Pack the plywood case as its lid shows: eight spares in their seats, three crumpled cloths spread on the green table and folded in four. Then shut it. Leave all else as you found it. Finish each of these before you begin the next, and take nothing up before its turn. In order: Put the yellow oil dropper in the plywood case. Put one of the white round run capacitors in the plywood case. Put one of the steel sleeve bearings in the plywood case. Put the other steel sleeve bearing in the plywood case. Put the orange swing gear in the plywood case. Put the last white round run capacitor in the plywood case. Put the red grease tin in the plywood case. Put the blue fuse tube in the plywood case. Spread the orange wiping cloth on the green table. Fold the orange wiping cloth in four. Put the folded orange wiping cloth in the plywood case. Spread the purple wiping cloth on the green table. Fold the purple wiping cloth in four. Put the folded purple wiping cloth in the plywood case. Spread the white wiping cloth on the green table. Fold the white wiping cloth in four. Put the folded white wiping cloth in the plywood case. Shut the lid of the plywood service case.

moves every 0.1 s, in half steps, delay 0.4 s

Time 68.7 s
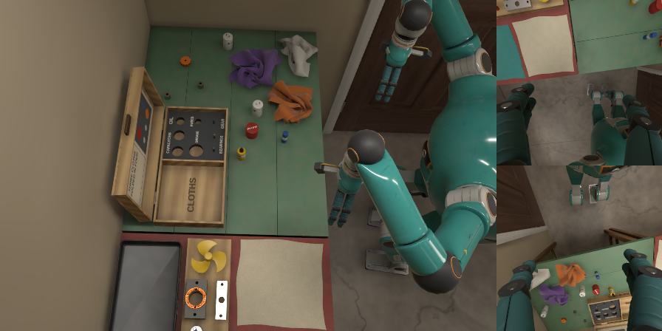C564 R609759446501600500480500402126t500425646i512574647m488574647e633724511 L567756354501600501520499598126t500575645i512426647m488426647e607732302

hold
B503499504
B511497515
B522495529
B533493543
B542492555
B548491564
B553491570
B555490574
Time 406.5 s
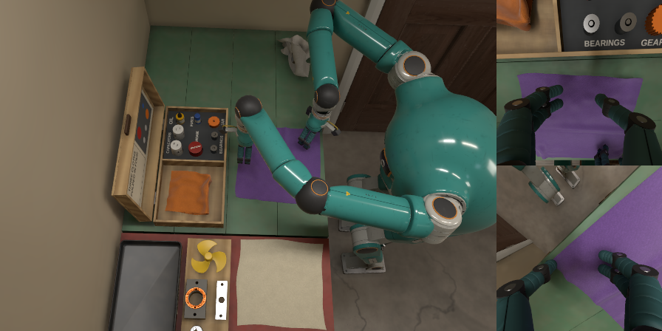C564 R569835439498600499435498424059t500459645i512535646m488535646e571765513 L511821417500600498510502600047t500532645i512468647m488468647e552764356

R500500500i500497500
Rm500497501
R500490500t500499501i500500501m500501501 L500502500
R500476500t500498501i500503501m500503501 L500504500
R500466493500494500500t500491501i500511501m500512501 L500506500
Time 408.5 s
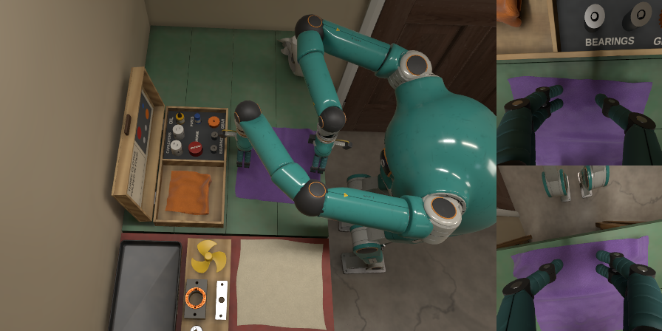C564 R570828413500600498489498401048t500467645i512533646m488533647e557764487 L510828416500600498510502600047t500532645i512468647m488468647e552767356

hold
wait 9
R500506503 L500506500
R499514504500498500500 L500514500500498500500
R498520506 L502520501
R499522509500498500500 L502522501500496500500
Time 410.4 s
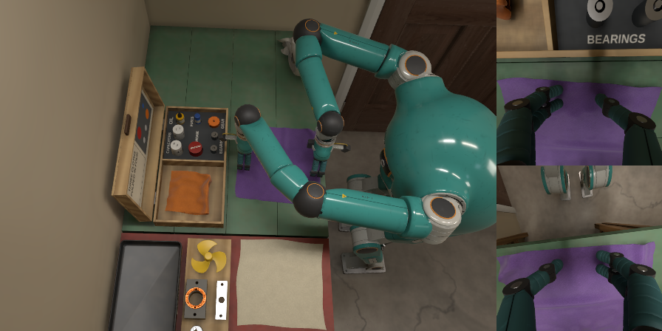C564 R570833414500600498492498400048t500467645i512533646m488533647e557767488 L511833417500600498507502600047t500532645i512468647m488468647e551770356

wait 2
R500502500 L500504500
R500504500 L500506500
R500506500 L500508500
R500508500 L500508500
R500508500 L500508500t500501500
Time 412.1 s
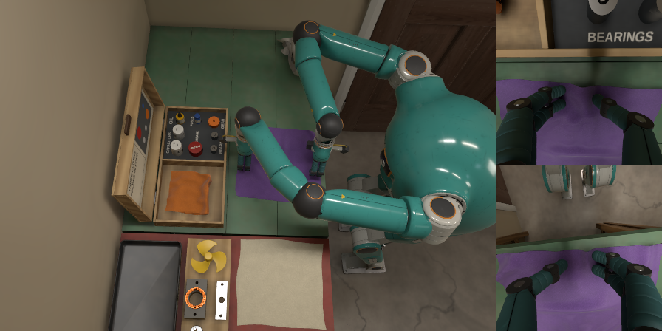C564 R570835414500600498493498400020t500483641i512521644m488520644e557769488 L511836417500600498507502600027t500521642i512477645m488477645e551771356

Rt500483504i500513503m500513503 Lt500502502i500500502m500500502
Rt500487503i500509502m500508501 Lt500499501i500501501m500501501
Rt500488502i500507501m500504500 Lt500498500i500502500m500502500
Rt500489502m500502500 Lt500497500i500502500m500502500
Rt500490502m500499500 Li500502500m500502500
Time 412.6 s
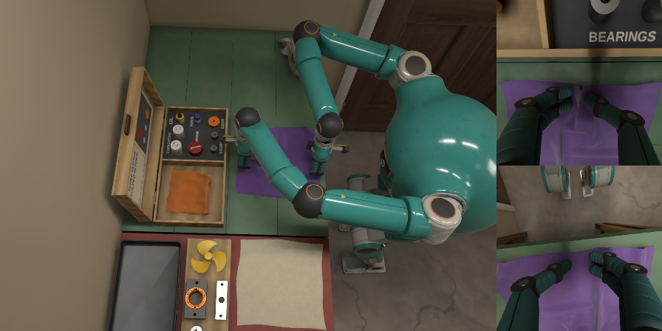C564 R570835414500600498493498400031t500477644i512525646m488526646e557769488 L511836417500600498507502600016t500516643i512483645m488483645e551771356

Rt500491502m500499500 Lt500500501
Li500500501m500500501
Rt500493502i500500501 Lt500502501
R500504503i500499500
R499498504t500492502m500502500 Lt500502501i500499501
R498494506500498500500i500500499 Lt500502501m500499501
R498490510m500503500
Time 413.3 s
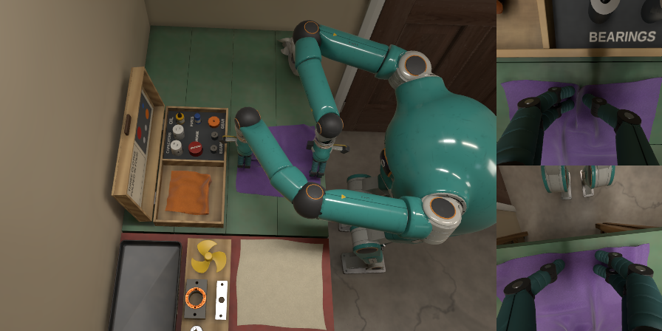C564 R570835414500600498493498400044t500469645i512531647m488528647e557768488 L511836416500600498507502600011t500514644i512486645m488486645e551771356

R498492516500496500500t500502499i500501500 Lt500502501
R499496519500494500500t500502498i500502500m500502500
R499502519500494500500t500504498
R497506518500496500500t500503499i500501500
R498510513500498500500
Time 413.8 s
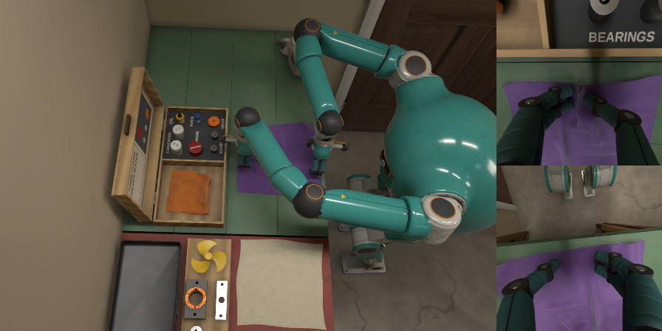C564 R570833416500600498495498400051t500462647i512531646m488531647e558767490 L511836417500600498507502600012t500515644i512485646m488485646e551771356

R498512506
R499510502
R500504500
hold
hold
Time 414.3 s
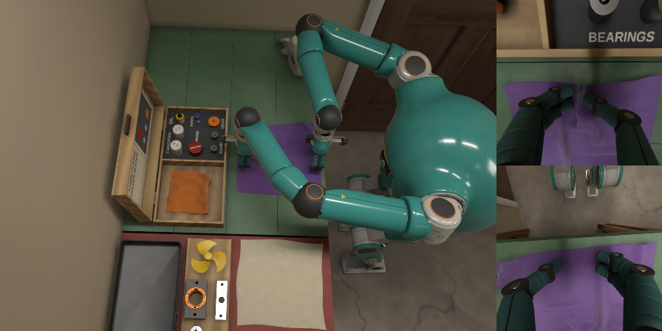C564 R569835420500600498498498400048t500466645i512532647m488532647e559768494 L511836417500600498507502600012t500515645i512485646m488485646e551771356

hold
R500504500t500500501 L500506500t500503501i500498501m500498501
R500506500 Lt500504501i500497501m500497501
L500508500t500505501i500496501m500496501
Lt500505501i500495501m500495501
Rt500500501 Lt500505501i500495501m500495501
Lt500505501i500495501m500495501
Lt500505501m500495501
Lt500505501i500496501
Lt500505501i500496501m500496501
Lm500496501
R500506500
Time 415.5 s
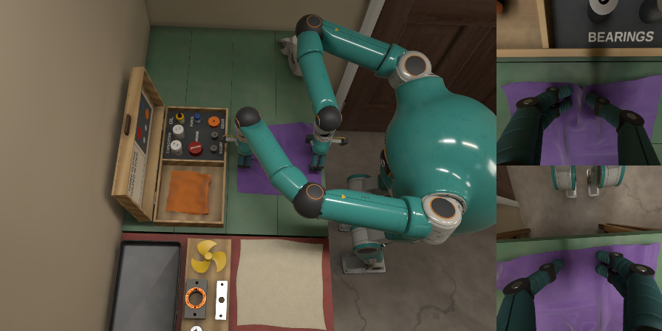C564 R569835420500600499498499400048t500467646i512532647m488532647e559768494 L511835417500600498507502600021t500520645i512482646m488481646e551771356

Lt500498500i500501500m500501500
Rt500500499 Lt500493498i500505499m500505499
Lt500488496i500509497m500509497
Lt500488496i500509497m500509497
Rt500501500i500499500m500499500 Lt500494498i500505499m500505499
Rt500508499i500494499m500494499 Lt500500501i500501501m500501501
R500506500t500516497i500488498m500488498 L500506500t500503502i500498502m500499502
Rt500521494i500484496m500485496 Lt500504502m500498502
Rt500514497i500488498m500489498 L500508500t500503502
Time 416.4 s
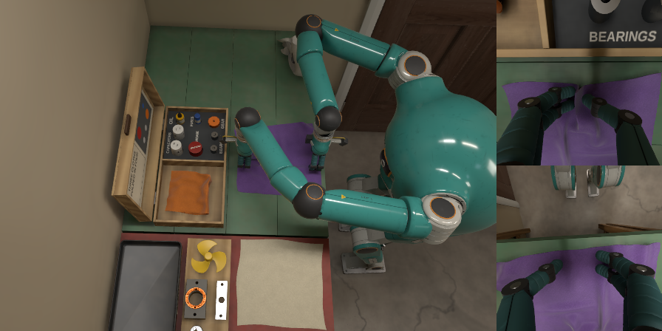C564 R569835420500600499498499400048t500467645i512532646m488532647e559768494 L511836416500600498507502600004t500509641i512489643m488489643e551771356

R500504500t500505500i500494500 Lt500503502i500497502m500497502
R498504499t500498502m500498501 Lt500504502
R498506499t500497503i500501502m500500502
Rt500497502m500501502
Rt500497502m500502502
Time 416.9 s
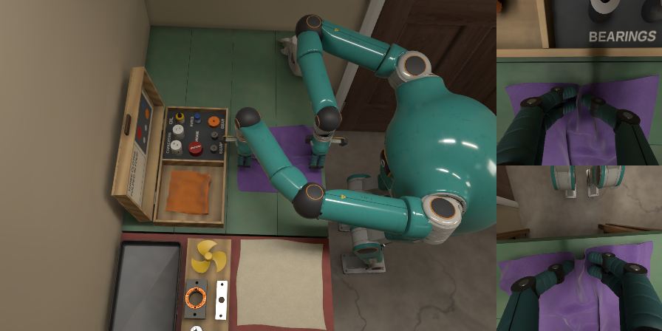C564 R569836420500600498498498400014t500486641i512517643m488517644e559769494 L511836417500600498507502600005t500511643i512489644m488489644e551771356

R499508502t500496502i500503502
Rt500494502i500505502m500505501 L498508499i500497502
R499506502t500489502i500510502m500510501
Rt500486502i500513502m500513501
Rt500487502i500513502m500512501
Rt500488502i500511502m500509501
Rt500490502i500509502m500506501
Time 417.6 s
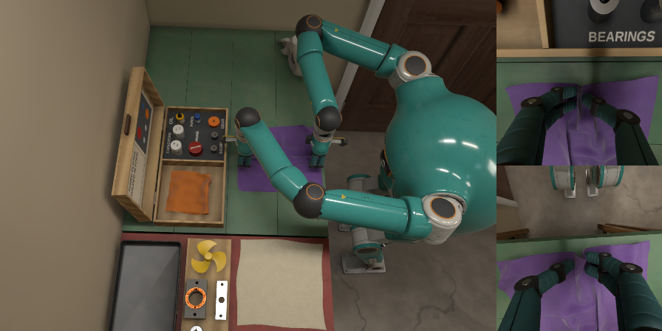C564 R569835419500600498498498400018t500482643i512517645m488518645e559769494 L511836417500600498507502600006t500512644i512489645m488489645e551771356

Rt500491502i500508502m500504501
R499506502t500495502i500504501
Rt500507499i500495499m500494499
Rt500518495i500486497m500486497
Rt500527490i500479494m500479494
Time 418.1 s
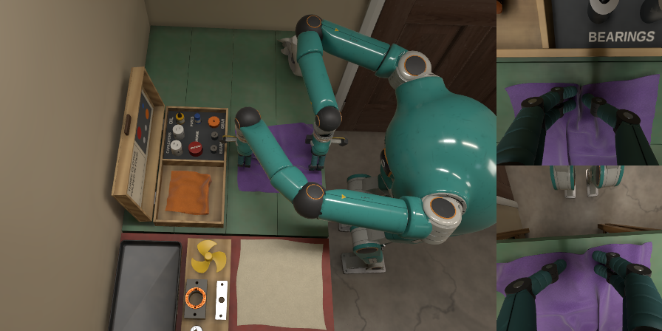C564 R569835419500600498498498400041t500471645i512528646m488531646e559769494 L511836417500600498507502600007t500513644i512489645m488489645e551771356

Rt500522492i500481495m500481495
Rt500510497i500489498m500489498 L500508500
R500502500t500499503i500497501m500497501
R500504500t500496505i500500502m500501502
R500508500t500495505i500502503m500502502
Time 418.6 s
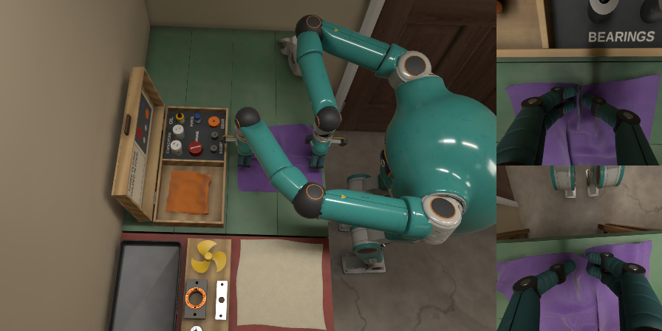C564 R569836420500600498498498400002t500494638i512511642m488513642e559769494 L511836417500600498507502600007t500513644i512489645m488489645e551771356

Rt500495503 L498508499
Rt500495503m500503502
R499508502t500492503i500506503m500505502
Rt500488504i500511503m500509503
R499506502t500485504i500514503m500511503
Rt500485503i500514502m500511502
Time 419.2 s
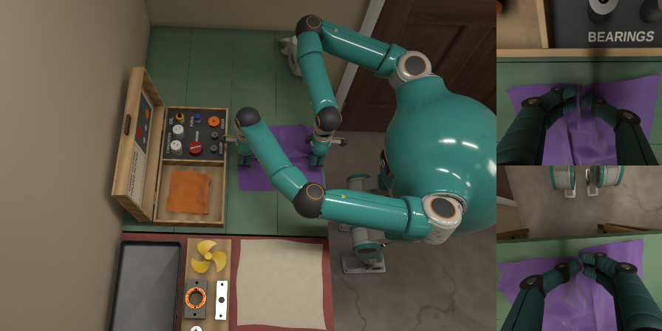C564 R569836419500600498498498400002t500491642i512509644m488512644e559769494 L511836417500600498507502600008t500513644i512489645m488488645e551771356

Rt500486503i500512502m500510501
R500508503t500487503i500510502m500508501
Rt500488503i500508502m500506501
R500508503t500494502i500503501m500502500
Rt500506499i500494499m500493499
R499508502t500517495i500486496m500485496
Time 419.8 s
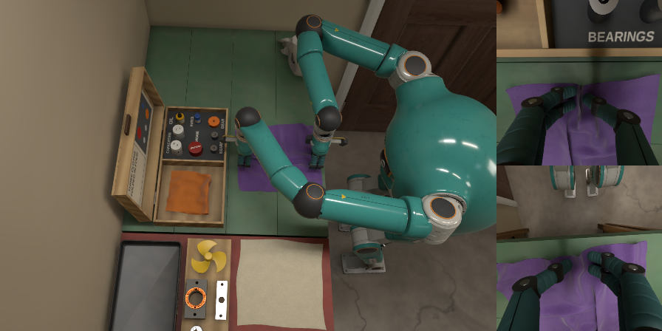C564 R569835419500600498498498400026t500480644i512522646m488523646e559769494 L511836417500600498507502600008t500513644i512489645m488488645e551771356

R499506502t500526489i500478493m500478493
Rt500523490i500481493m500481493
R500504500t500511496i500489497m500489497
R500504500t500502501i500496500m500495500
R500504500t500499502i500499501m500498500
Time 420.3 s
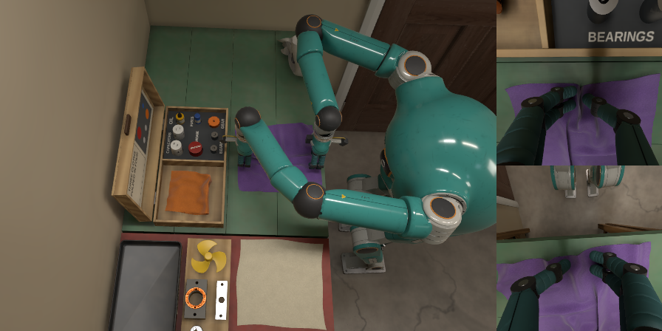C564 R569835420500600498498498400013t500486642i512517644m488517645e559769494 L511836417500600498507502600008t500513644i512489645m488488645e551771356

R499506502t500497503i500500502m500499501
Rt500497503i500501502m500501501
Rt500496502i500502502
Rt500496502m500502501
Rt500496502i500503502 L498510499t500502501
Rt500494503i500504502m500503502 Lt500503501i500496501m500496501
Rt500491503i500507502m500506502 L498508499t500505501i500494501m500495501
Rt500489503i500508502m500507502 Lt500506501i500493501m500494501
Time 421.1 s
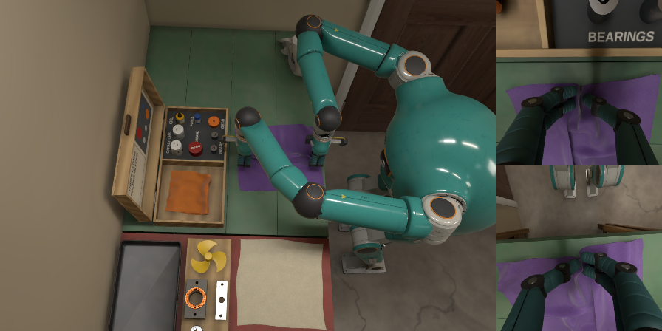C564 R569835419500600498498498400002t500492642i512510644m488511645e559769494 L511836417500600498507502600008t500513644i512489645m488488645e551771356

Rt500489503i500508502m500507502 Lt500506502i500493502m500494502
R500508500t500489503i500508502m500507501 Lt500506502i500494502m500494502
R499506502t500491503i500505502m500504501 Lt500503501i500497501m500497501
Rt500492503i500504502m500503501 Lt500498500i500501500m500501500
Rt500500501i500499500m500497500 Lt500494498i500504499m500505499
Rt500508498i500493498m500492498 Lt500492497i500506498m500506498
Rt500514495i500489496m500487496 Li500505499
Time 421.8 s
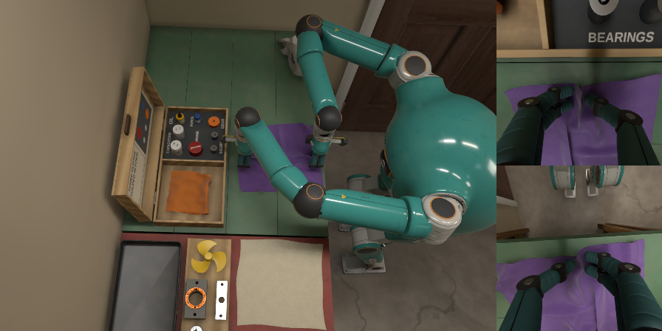C564 R569835419500600498498498400015t500485644i512516646m488517646e559769494 L511836417500600498507502600015t500517645i512484646m488484646e551771356

R500506500 Lt500498500i500502500m500502500
Rt500507498i500494499 Li500501501
R500504500t500502500i500497500m500497499 L502506501t500497500i500502500m500502500
Rt500500501i500500501m500499500 L502508501t500498499i500502500m500502500
R500506500t500498501i500501501m500500501 Lt500500501i500500501m500501501
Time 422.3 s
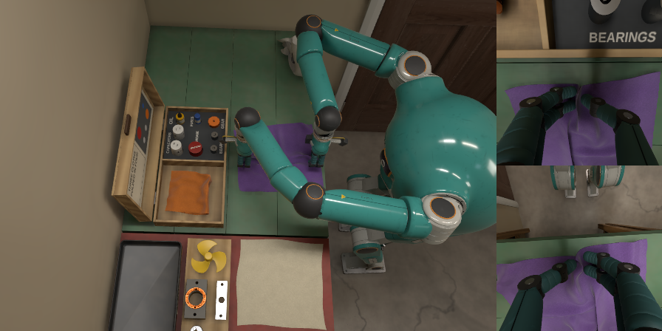C564 R569835420500600498498498400001t500492642i512510644m488510644e559769494 L510836416500600498507502600003t500510642i512490644m488490644e551771356

Rt500500501i500500501m500499501 Lt500499500i500501501
Rm500498500 Lt500497499i500502500m500502500
R500508503t500503499i500498500m500496499 Lt500494498i500505499m500505499
R500508503t500509496i500493498m500491497 Lt500490495i500508497m500508497
R500506503t500514493i500489496m500488495 Lt500486493i500511496m500511496
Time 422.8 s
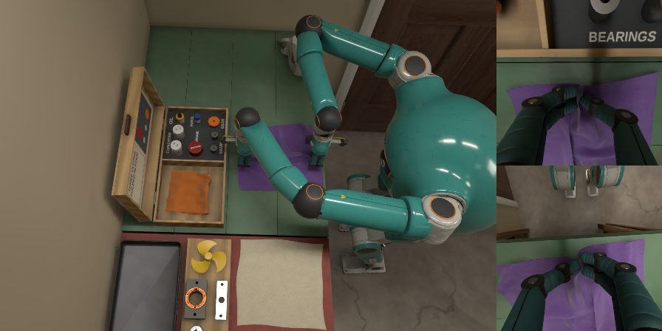C564 R569835419500600498498498400000t500492643i512509644m488510645e559769494 L511836417500600498507502600000t500509643i512491644m488491644e551771356

Rt500520489i500484493m500483492 Lt500481489i500515493m500516493
Rt500523486i500482491m500480490 Lt500478487i500517492m500518492
Rt500524484i500481490m500479489 Lt500476484i500519490m500520490
R500506500t500525484i500481490m500478489 Lt500476484i500519490
Lt500476484m500520490
R499506502t500523485 L500508500
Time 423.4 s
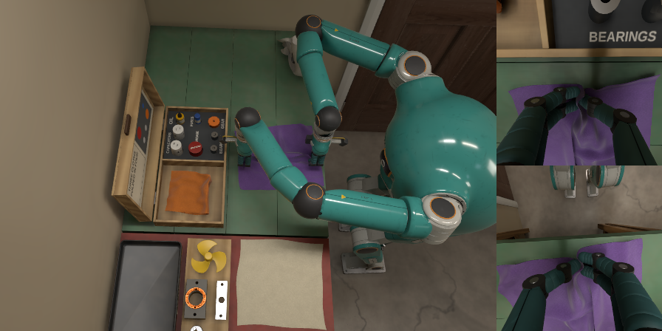C564 R569835420500600498498498400000t500494642i512506644m488508644e559769494 L511836417500600498507502600000t500506642i512494644m488493644e551771356

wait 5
Rt500522486i500482491m500482491
Rt500512494i500491496m500490496
Rt500497501i500503501m500502501
Rt500489504i500508503m500508503
Rt500488504i500509503m500509503
Rt500488504i500510503m500510503
Rt500486504i500512503m500512502
R499508502t500486504i500511503m500511502
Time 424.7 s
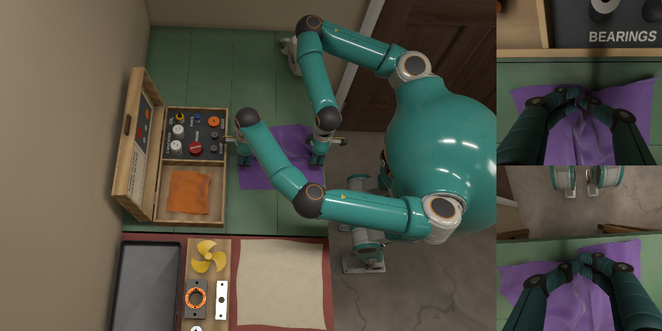C564 R569835420500600498498498400000t500494642i512507644m488507644e559769494 L511836417500600498507502600000t500506642i512494643m488493644e551771356

R499506502t500486503i500510502m500510501
R499504502t500488503i500508502m500506501
Rt500487502i500509501m500505500
R500504503m500499500
Rt500488501i500508500m500500499
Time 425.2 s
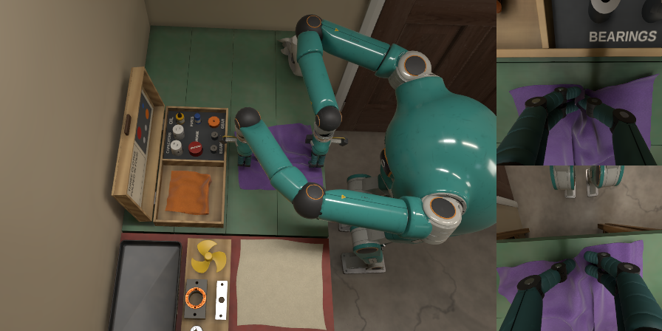C564 R569835419500600498498498400018t500484645i512517646m488519647e559769494 L511836416500600498507502600000t500506642i512494643m488494644e551771356

Ri500505500
R500504500t500490500i500506499m500502499
Rt500493500i500502499m500502500
Rt500493500m500505501
R499502502t500494500m500501501
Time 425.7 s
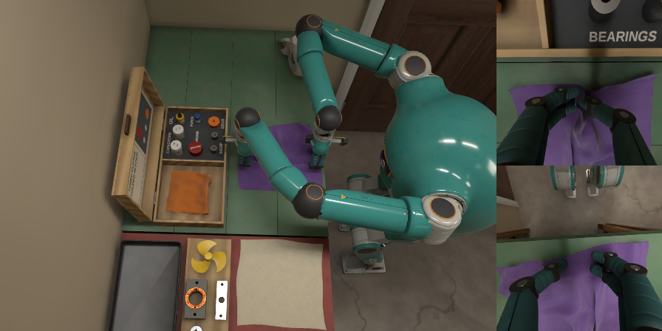C564 R569835420500600498498498400036t500472646i512527647m488523647e559769494 L511836416500600498507502600000t500506642i512494643m488493644e551771356

Rt500508499i500494499m500494499
R499504502t500520495i500487497m500486496
Rt500531491i500480495m500480493
Rt500526491i500481495m500482494
Rt500512497i500489498m500490498
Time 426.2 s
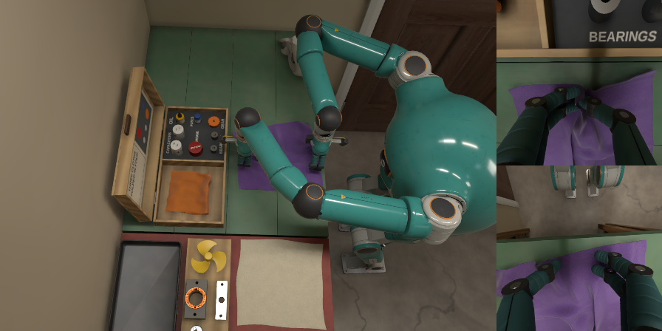C564 R569835420500600499498499400047t500463646i512530646m488526647e559769494 L511836417500600498507502600000t500506642i512494643m488493644e551771356

Rt500499503i500498501m500498502
R500502500t500494505i500502503m500501503
R500504500t500494504i500503502
R500504500t500495503i500502502m500501502
R500504500
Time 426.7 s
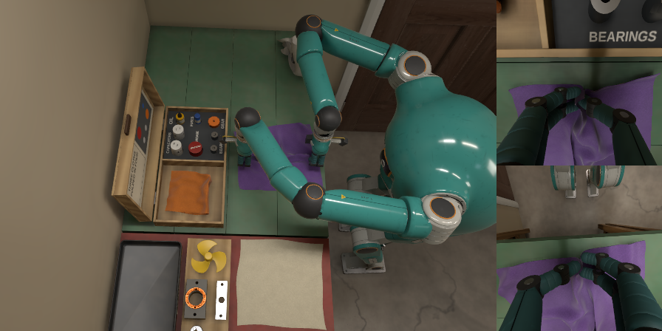C564 R569835420500600498498498400000t500493639i512510642m488506642e559769494 L511836417500600498507502600000t500506642i512494643m488493644e551771356

Rt500496502i500502502m500501501
hold
R499506502t500496502i500503501m500503501
R499508502t500491502i500509502m500509502
Rt500485502i500516502m500518502
Rt500482502i500518501m500521501
R499510502t500483502i500517501m500520501
Rt500485502i500514501m500516500
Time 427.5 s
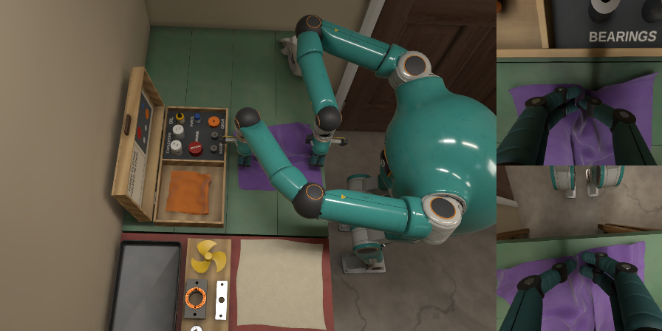C564 R569835419500600498498498400007t500487643i512512645m488509645e559769494 L511836417500600498507502600000t500506642i512494643m488494644e551771356

Rt500486502i500511501m500513500
Rt500485502
Rt500482502i500511501m500509500
R500506503t500483502i500510501m500501500
Rt500483502m500497500
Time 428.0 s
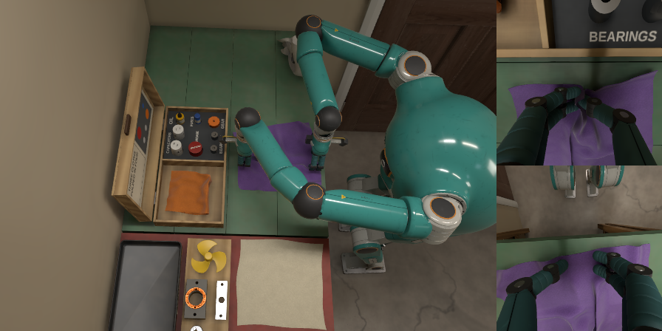C564 R569835419500600498498498400040t500474644i512529646m488532646e559769494 L511836416500600498507502600000t500506642i512494643m488494644e551771356

R500506503t500499501i500500501m500498500
R499504504t500516498i500487498m500491499
Rt500530493i500477496m500483497
Rt500535487i500472492m500476494
R498502499t500524491i500479495m500481496
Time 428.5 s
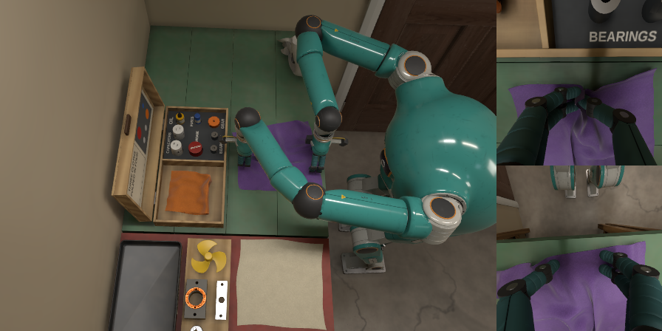C564 R569835419500600499498499400059t500461645i512538647m488536646e559769494 L511836416500600498507502600000t500506642i512494643m488494644e551771356

Rt500509498i500489498m500490498
Rt500497505i500498502m500499502
R500500500t500493507i500502503m500504503
Rt500492506i500503503m500505503
R500498500
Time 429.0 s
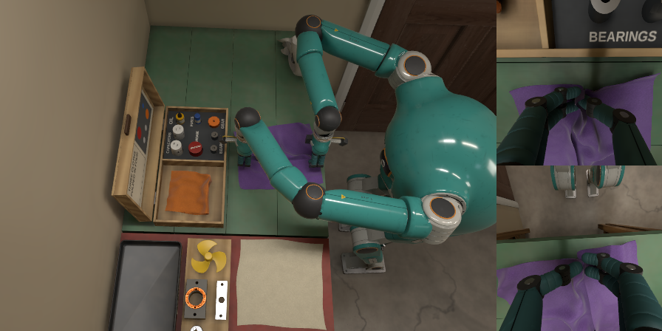C564 R569835420500600498498498400000t500497636i512510641m488513642e559769494 L511836417500600498507502600000t500506642i512494643m488494644e551771356

R500494500i500502502m500502502
R499488502t500497502i500502501m500502501
R497482500498498499500i500502501
R498478499t500487502i500510501m500506501
R498478499t500480501i500518501m500514501
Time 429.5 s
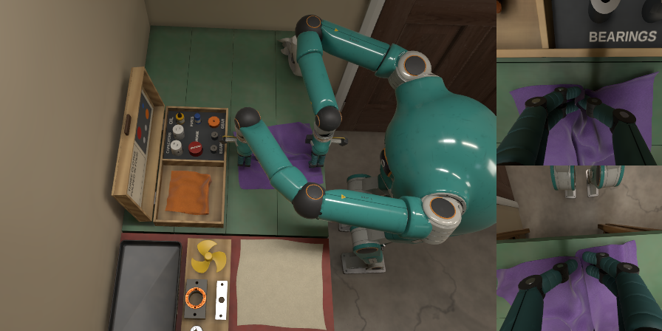C564 R569835420500600498498498400010t500488643i512513645m488518645e559769494 L511836417500600498507502600000t500506642i512494643m488494644e551771356

R500488500t500482501i500517501
Rt500489500
Ri500505500 L500500500
Rm500502500
hold
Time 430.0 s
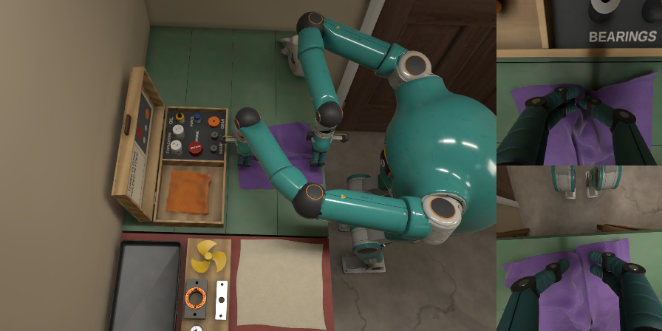C564 R569830419500600498499498400041t500470646i512528647m488529647e560766495 L511836417500600498507502600000t500506642i512494643m488494644e551771356

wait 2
Rt500501500i500499500m500499500
R495500504500494500500t500503499i500497499m500497499
R491500509500488500500t500511497i500491498m500491498
R489502512502486501500t500505500i500495500m500495500
R489506512502484501500t500503501i500496501m500496501
R491514509t500504500i500496500m500497500
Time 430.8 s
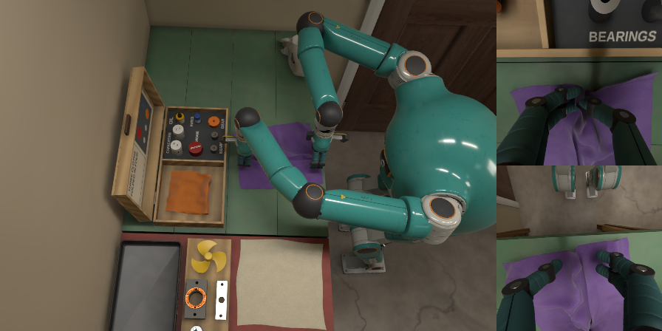C564 R569830420500600498500498400049t500466645i512533647m488532647e560766495 L511836417500600498507502600000t500506642i512495643m488494644e551771356

R495518504500496500500t500517495i500486497m500487497
R500518500t500504499i500496499m500496499
R501514498t500496502i500503501m500502501
R500508500
hold
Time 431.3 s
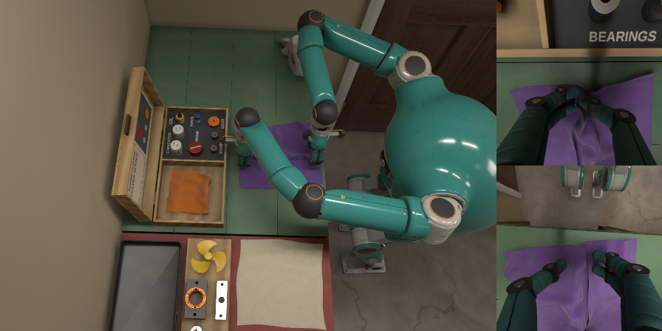C564 R567832422500600498511498401033t500475645i512525646m488525646e560768497 L511836417500600498507502600000t500506642i512495643m488494644e551771356

hold
Rt500499500
hold
hold
hold
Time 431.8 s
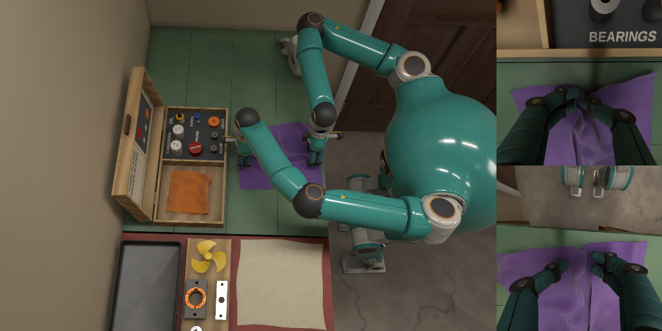C564 R567834422500600498511498401033t500474645i512525647m488524646e560769497 L511836417500600498507502600000t500506642i512495643m488494644e551771356

R500502500
R500504500
R500504500
R500504500
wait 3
Rt500497500i500502500m500503500
Rt500496500
R500504500
Rm500501500
Rt500494501i500504500m500502500
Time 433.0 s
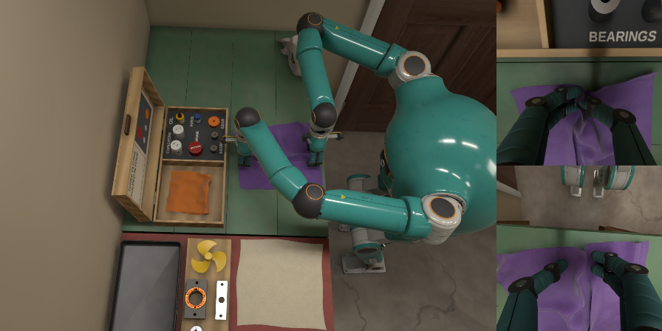C564 R567835422500600498511498401034t500474645i512525647m488525646e560769497 L511836417500600498507502600000t500506642i512495643m488494644e551771356

Rm500502500
R500502500t500491501i500507500m500504500
Rt500492501i500505500
Rt500493501i500502500
hold
Rt500494500i500501500m500503500
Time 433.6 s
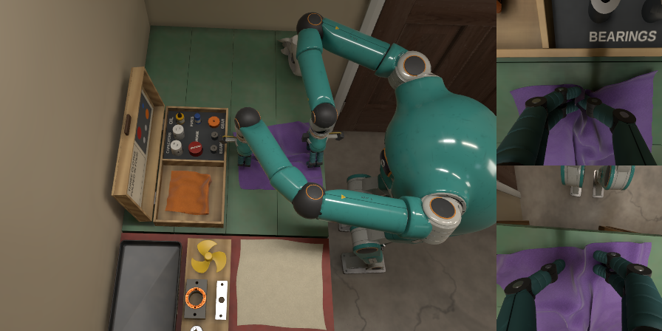C564 R567835422500600498511498401044t500469645i512530647m488529647e560770497 L511836416500600498507502600000t500506642i512495643m488494644e551771356

hold
Rt500493500i500504500m500504500
Ri500503500
R500504500t500494500i500505500m500505500
Rt500496500
Rt500495500i500505500m500505500
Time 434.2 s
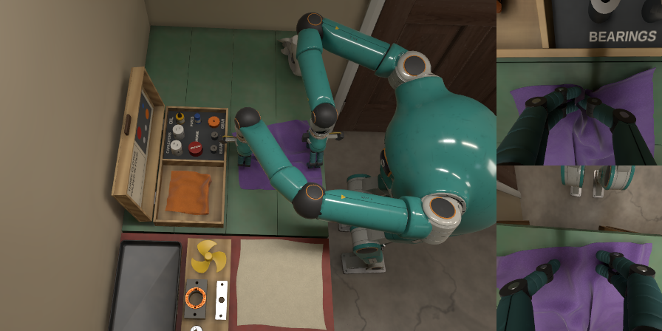C564 R567835422500600498511498401055t500461645i512533647m488533647e560770497 L511836416500600498507502600000t500506642i512495643m488494644e551771356

Ri500505500
Rt500494500i500507500m500505500
Ri500507500
Rt500493500i500507500m500505500
Ri500503500
